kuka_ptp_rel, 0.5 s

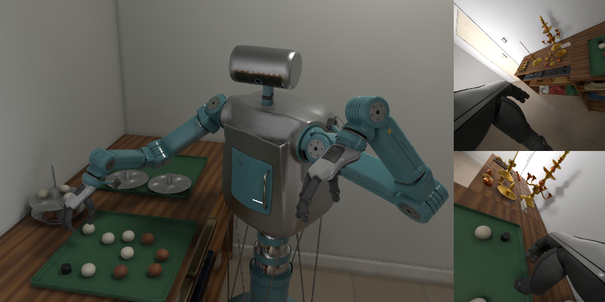R joints 51 31 -30 85 32 -75 22, 628 -278 98, 0 0 -100, 100 3 0, 46, tips 15 16 124, 21 77 126, 4 77 125. L joints 23 82 38 119 91 -107 25, 358 440 402, 0 0 -100, -100 0 0, 96, tips 15 12 123, 21 -106 124, 4 -106 125. Torso joints 279. Base. Camera 1013 896 841, -60 -70 -38, -77 64 2

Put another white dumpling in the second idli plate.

R: PTP_REL {A1 4.78, A2 -18.52, A3 -7.35, A4 -11.20, A5 -20.22, A6 -4.52, A7 20.50}
R: GRIP(45.9)
L: PTP_REL {A1 0.01, A2 0.03, A3 0.00, A4 0.04, A5 0.03, A6 0.01, A7 0.05}
